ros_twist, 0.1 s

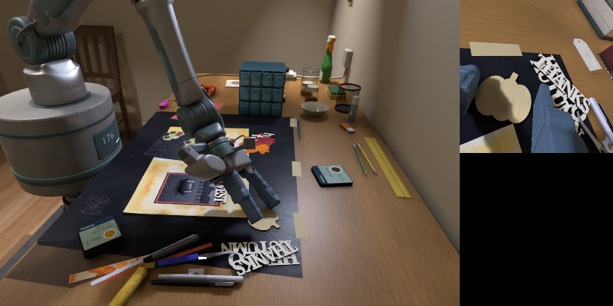R 664 -340 783, 59 -55 -60, -51 -82 26, 65. Camera 673 -793 1196, -12 85 -51, 99 14 0

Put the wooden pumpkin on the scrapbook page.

twist: {linear: {x: -0.004, y: -0.010, z: 0.018}, angular: {x: 0.02, y: 0.05, z: -0.03}}
gripper: {position: 0.080}
